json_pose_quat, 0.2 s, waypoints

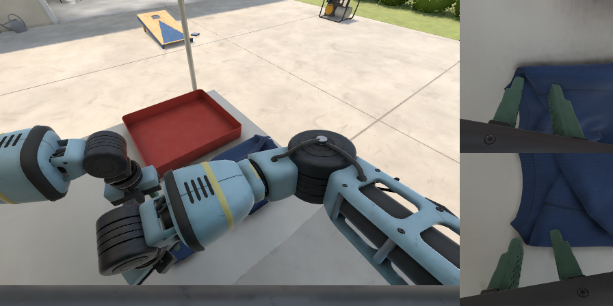R 283 145 50, 10 1 -100, 76 -65 7, 34. L 407 220 49, -4 -9 -100, 37 -93 7, 31. Base. Head 0 50. Camera 190 0 529, 64 0 -77, 0 -100 0
{"right": {"position": [0.283, 0.145, 0.050], "rotation": [0.017, 0.907, 0.418, 0.046], "gripper": 0.034}, "left": {"position": [0.407, 0.220, 0.049], "rotation": [0.041, 0.982, 0.185, -0.027], "gripper": 0.031}, "base": [0.000, 0.000, 0.000], "head": [0.000, 0.873]}

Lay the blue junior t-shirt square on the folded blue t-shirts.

{"right": {"position": [0.279, 0.152, 0.039], "rotation": [0.017, 0.904, 0.424, 0.049]}, "left": {"position": [0.403, 0.225, 0.039], "rotation": [0.044, 0.982, 0.179, -0.028]}}
